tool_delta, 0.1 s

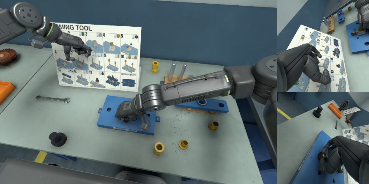R -50 506 230, 1 100 -1, -97 1 24, 7, tips 10 24 90, 16 51 92, 6 37 53, -8 35 48, -18 35 43. L -239 356 435, 0 100 0, -92 0 -39, 26, tips 13 -13 91, 13 -66 92, 6 -37 63, -9 -34 56, -18 -33 50. Base. Head 9 53. Camera 546, 0 80 60, 100 0 0

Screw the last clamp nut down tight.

R498501500499499458503t503500500i498505500m500500505r500499504l500498504 L500500500500500500501t500500500i500501500m500500499r500500499l501500499 B500500500
